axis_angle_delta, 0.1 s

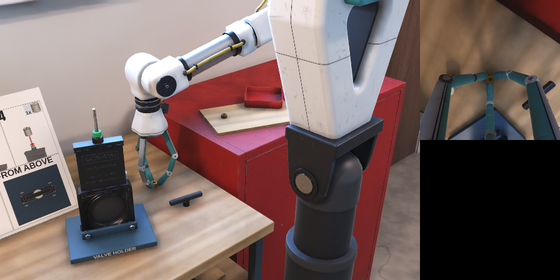R 509 -18 20, 0 0 -100, -100 7 0, 13, tips 0 -12 199, 11 7 199, -11 7 199. Camera -363 602 691, 65 -61 -46, -69 -73 -1

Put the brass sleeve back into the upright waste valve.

position: 0.0 0.1 5.0; rotation: 0.09 0.08 0.99 0.7; gripper: 0.0; thumb: 0.0 0.9 -0.3; index: -1.3 -0.7 -0.5; middle: 1.3 -0.7 -0.5
